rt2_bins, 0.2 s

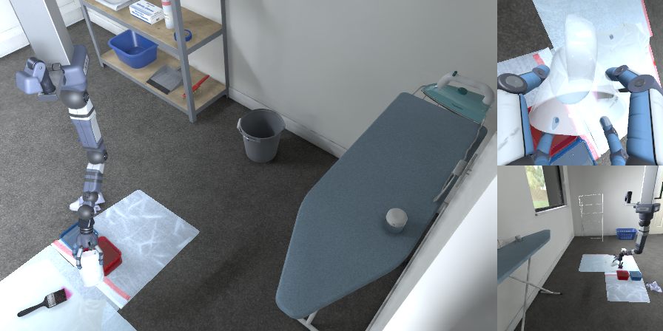R 361 -118 260, 48 -18 -86, -39 -92 -3, 115, tips 0 -69 146, 62 -2 146, 0 61 147, -63 -2 146. Base. Camera 1376 511 1994, -65 10 -76, 15 99 -1

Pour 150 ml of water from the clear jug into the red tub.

0 117 125 120 147 120 88 85 128 129 128 128 128 128 128 128 128 128 128 128 128 128 128
